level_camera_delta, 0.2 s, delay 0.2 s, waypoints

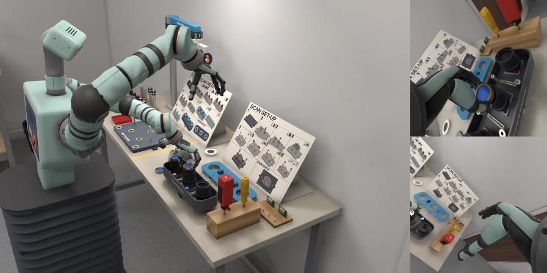R 7 421 1102, -1 100 1, 86 0 50, 81, tips 13 -10 103, 18 89 104, 3 90 105. L -54 807 1325, 0 100 0, -100 0 0, 37, tips 13 -12 105, 17 -62 105, 4 -61 105. Base. Camera 1746, 1 46 89, 100 -1 0

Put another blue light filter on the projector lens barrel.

R500500499499500500500t500500500i500500500m500500500 L501503500500500500486t501486498i500508499m500503498 B500500500
